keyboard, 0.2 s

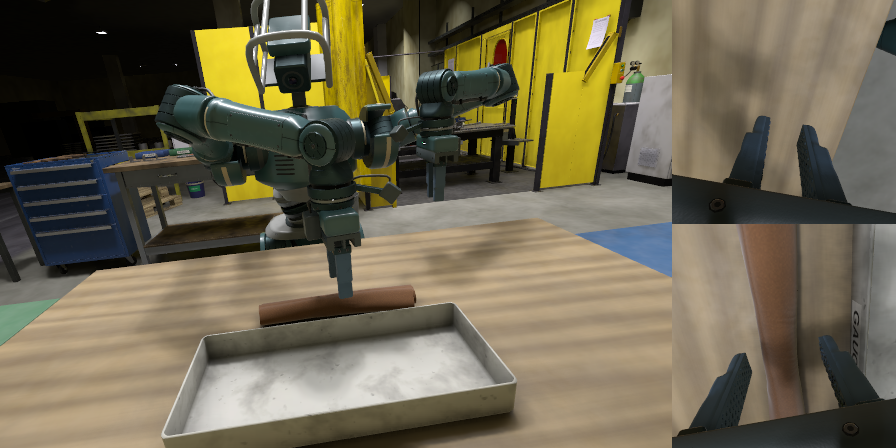R -15 252 460, 0 100 -1, 21 -1 -98, 58. L 196 189 687, 0 100 0, -8 0 100, 25. Base. Camera 1172, -3 33 94, 100 9 0

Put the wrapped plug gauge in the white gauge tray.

R> w3 e5
